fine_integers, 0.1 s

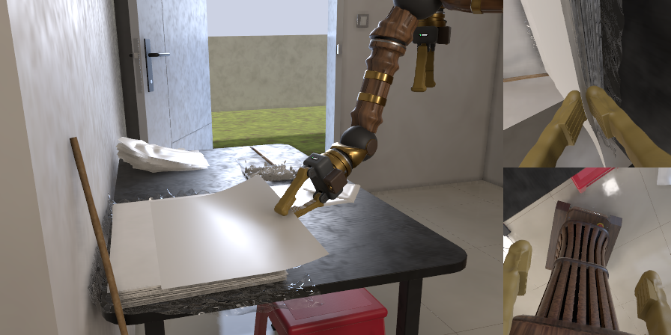R 361 50 261, 0 0 -100, 0 -100 0, 100. L 518 426 57, 39 78 -49, -22 -44 -87, 1. Camera 176 1110 345, 50 -83 -26, -86 -51 -2
36104,5038,26106,31396,5,-38,10000,51835,42626,5684,-20428,4736,-2800,140

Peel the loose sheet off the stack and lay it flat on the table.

36120,5045,26097,31404,2,-16,10000,51386,42411,6167,-20352,4731,-2794,0
